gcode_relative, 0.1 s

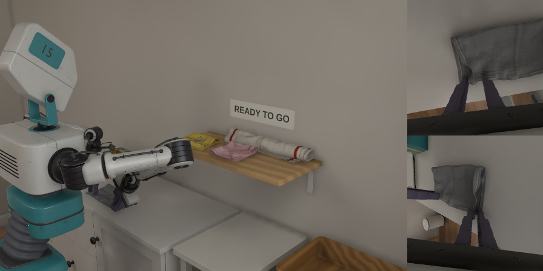R 337 21 64, 5 66 -75, -6 -74 -67, 12. L 358 231 64, -11 1 -99, -7 -100 0, 32. Base. Camera -529 -1360 839, 68 68 -29, 71 -71 -1

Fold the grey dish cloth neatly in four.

T1 G91 G1 X0.3 Y-7.1 Z3.6 A-0.3 B0.1 C0.0 S12.0
T2 G91 G1 X-0.1 Y1.6 Z9.6 A-0.3 B-0.1 C-0.2 S32.2
